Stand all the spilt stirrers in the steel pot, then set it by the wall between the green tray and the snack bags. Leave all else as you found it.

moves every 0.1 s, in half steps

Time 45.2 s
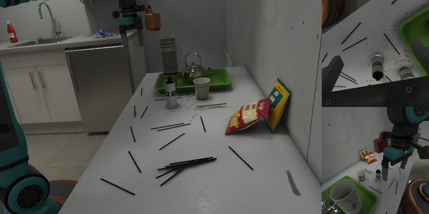C522 R468547536500600500544500590110

R498498499500500500460
R500512500497494493460
R506536499495486482460
R511566498493478474460
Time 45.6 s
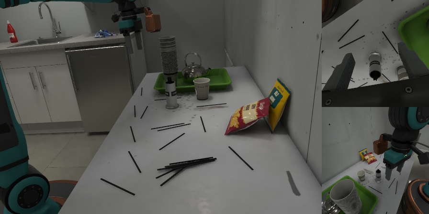C522 R469551536506600498539499592060

R517590497494474469460
R521604497492474468478
R523610498492474468500
R523612498492474468500
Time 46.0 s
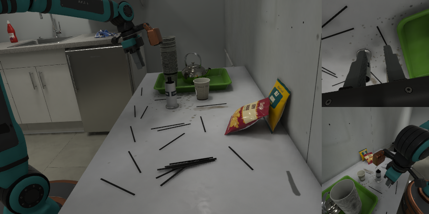C522 R473570536525597496523498597027

R524612497495474468500
R521602497495474468500
R520586499495474468500
R514558500495480475500
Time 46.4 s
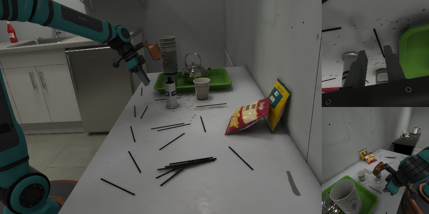C522 R478588535544590498507499600027

R507530500497488486500
R501508498499496494500
hold
hold
hold
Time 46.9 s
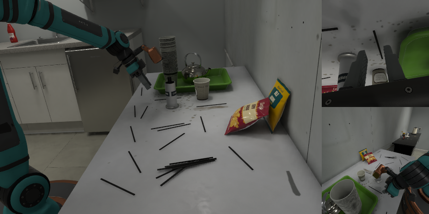C522 R479590535548588498503500600027

hold
hold
R496496499
hold
hold
R498496499
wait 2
R523518498501500488496
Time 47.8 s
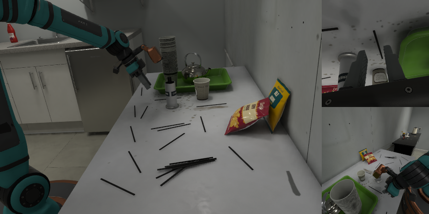C522 R478590535547588498503500600027

R547538498500500478500
R553558497498500470500
R540560498498500470500
R518548498498500467500
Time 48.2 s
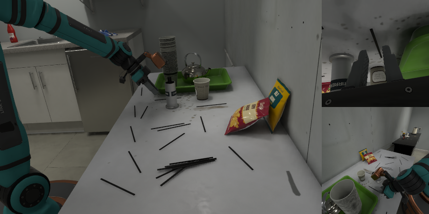C522 R487599535560580498504500600023

R507534500498500470500
R498516499500500478500
hold
hold
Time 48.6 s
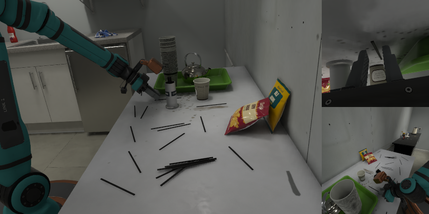C522 R488604535570571497504500600023

hold
hold
R498500499
R498502499
R498506499
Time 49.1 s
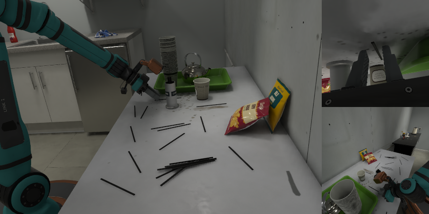C522 R488604535571571498504500600023

R497508501
R497510501
R498498499
hold
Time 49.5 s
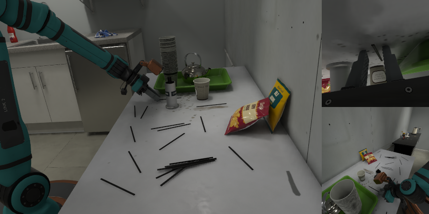C522 R488605535571570497504500600023

hold
hold
hold
hold
R497498501500500500476
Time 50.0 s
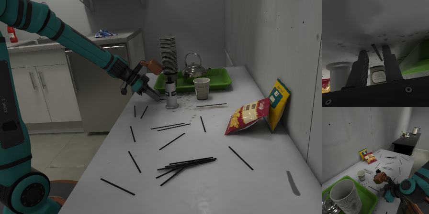C522 R488605535571571497504500600022

hold
hold
hold
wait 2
R502474501504504515500
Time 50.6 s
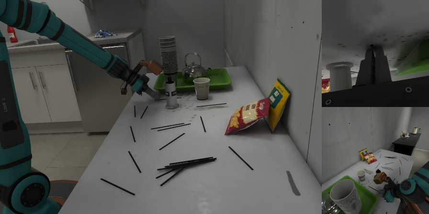C522 R488605535571571497504500600003

R503450502506506531500
R509424504510508543500
R512416503512508544500
R517412504512510544500
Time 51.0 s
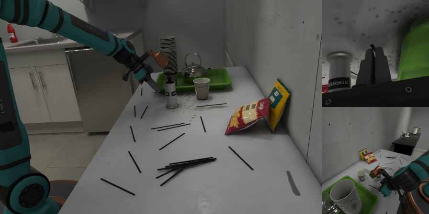C522 R489594536553585498509496600003

R519412501512510544500
R524414500512510544500
R528414497512508544500
R534418496512508544500
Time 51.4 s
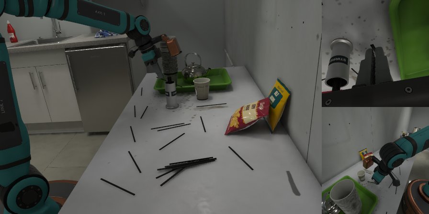C522 R494579536528596503516492598003

R536420493512510544500
R541424489510510546500
R542426487510510546500
R546428485510508546500
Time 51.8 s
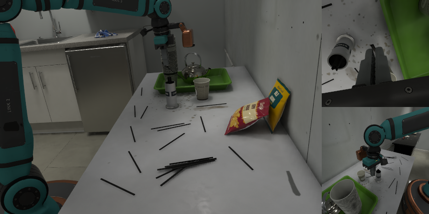C522 R501565534501600509524491597003

R547430483510510543500
R548434479510510543500
R546440475510510543500
R537454470510508546500
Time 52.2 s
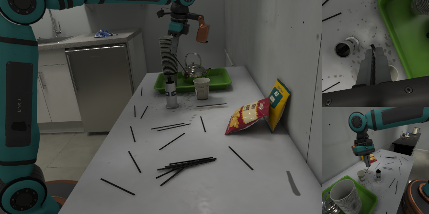C522 R509554532478596516531492595003

R527468470510508543500
R514484478506506531500
hold
hold
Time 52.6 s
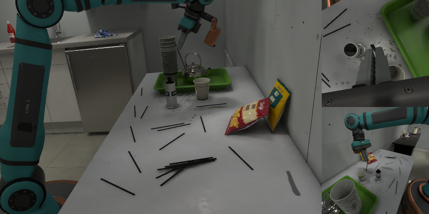C522 R514549527457587522537495593003

hold
hold
R476506467504504515500
R456514437509508530500
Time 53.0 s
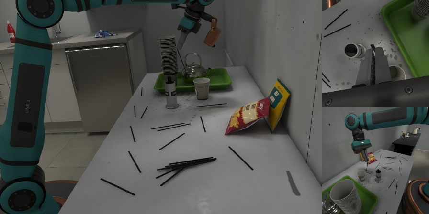C522 R513550526455587522538496592003

R448514417511510541500
R457510428511508541500
R470512451505504528500
R482520473502502516500
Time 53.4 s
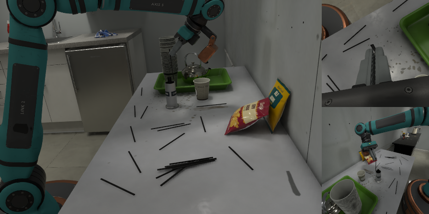C522 R506553513438572531544499590003

R489534491
R495550497
R498564499
R498568499
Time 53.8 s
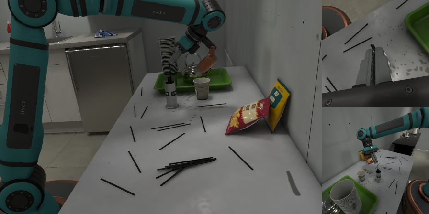C522 R505561512436570531544501590003

R497562498
R496550499501500498517
R498528499
hold
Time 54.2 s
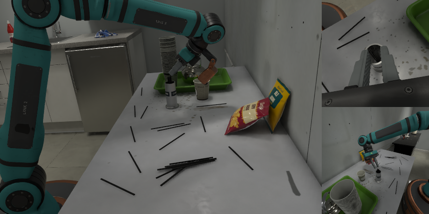C522 R505571512436570531544500590020

R498500499
hold
hold
hold
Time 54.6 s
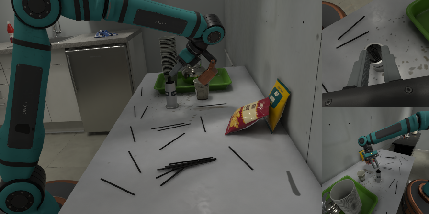C522 R505571512436571531544500590020

hold
R494488477499492487536
R488482449501484474500
R481482417502478465500
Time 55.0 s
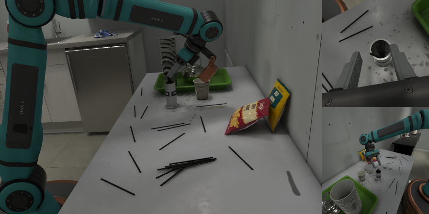C522 R504570507442576528538496592055

R476492395502478465500
R475502382502478465500
R475506380500478464500
R473508378500476464500
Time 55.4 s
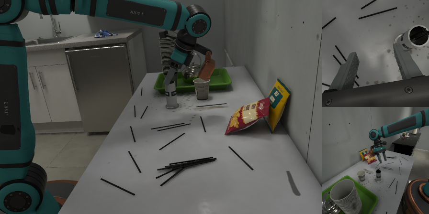C522 R500570486456587522523487596056

R473512378500476464500
R473514378500476464500
R475514380500478464500
R474514381500478464500
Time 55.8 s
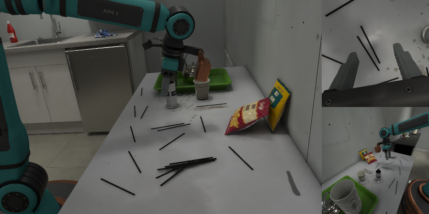C522 R495573464473595518506483598056

R472516380500478464500
R472518380500476464500
R472518380500476464500
R475520380500478464500
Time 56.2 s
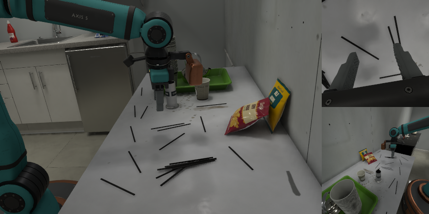C522 R491577443493598516487483598056

R473520378500478464500
R472522380500478464500
R474522381500478464500
R474524381500478464500
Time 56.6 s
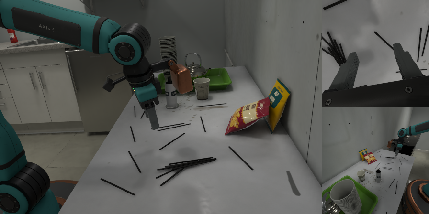C522 R486581421512598518470486595056

R474526381500478464500
R474528381499478466500
R476530385499478466500
R480534400500478464500
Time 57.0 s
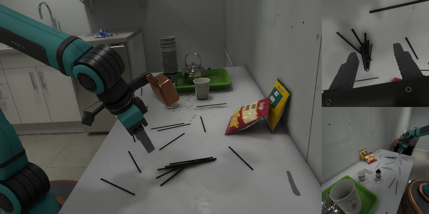C522 R482586400530593522455494589056

R486534421499480466500
R492522451498488477500
R497510479498494489500
hold
